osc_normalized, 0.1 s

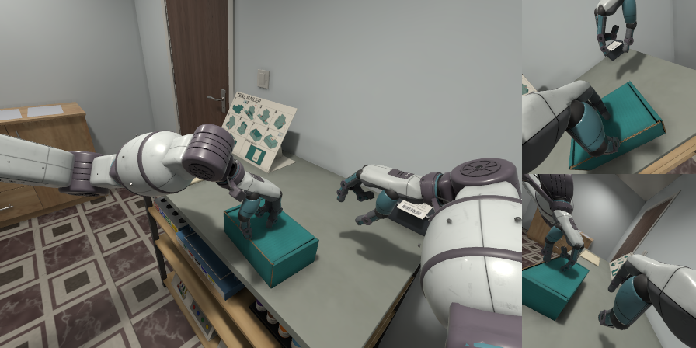R 850 -185 163, 4 42 -91, 9 90 42, 29, tips 21 24 154, 22 92 155, 9 54 92. L 679 -43 98, 1 0 -100, -100 9 -1, 27, tips 21 -23 153, 23 -87 153, 9 -54 93. Base. Camera 347 -378 509, 61 63 -48, 74 -67 5

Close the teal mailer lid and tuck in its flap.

[0.000, 0.000, 0.000, 0.000, 0.000, 0.000, 0.52, 0.000, 0.000, 0.000, 0.000, 0.000, 0.000, 0.000, 0.000, 0.000, 0.018, 0.000, 0.054, 0.000, 0.000, 0.000, 0.48, 0.000, 0.000, 0.000, -0.002, -0.006, -0.001, 0.000, 0.000, 0.000, 0.000, 0.000, 0.000]
